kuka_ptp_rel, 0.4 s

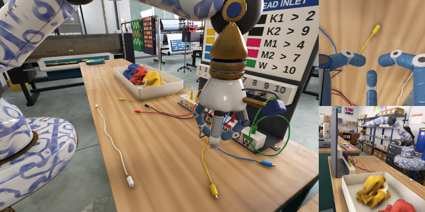R joints 5 48 -47 77 35 70 148, 527 -293 962, 1 0 -100, -92 38 -1, 23, tips 0 -20 133, 17 10 132, -17 10 133. Torso joints 528. Base. Camera 285 -487 1190, 41 80 -44, 88 -47 -3

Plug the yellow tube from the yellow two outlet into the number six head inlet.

PTP_REL {A1 0.25, A2 0.96, A3 0.56, A4 0.72, A5 0.60, A6 -1.52, A7 -0.49}
GRIP(23.2)
